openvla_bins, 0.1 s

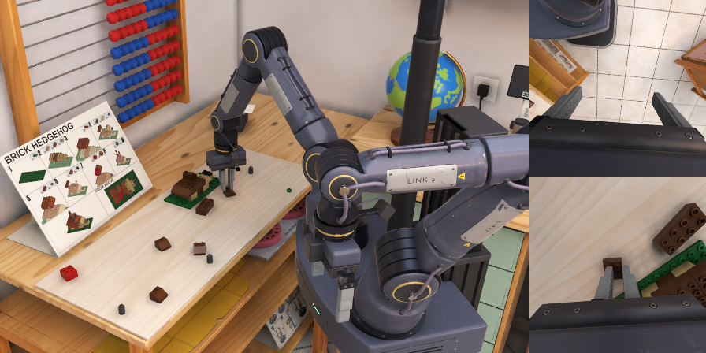R -117 28 1909, -1 87 50, -91 20 -37, 14. L 109 191 1039, -1 87 50, 26 48 -84, 110. Base. Camera 1021, 1 -87 -50

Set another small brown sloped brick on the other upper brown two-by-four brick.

128 128 128 128 128 128 1 128 128 128 128 128 128 255 128 128 128
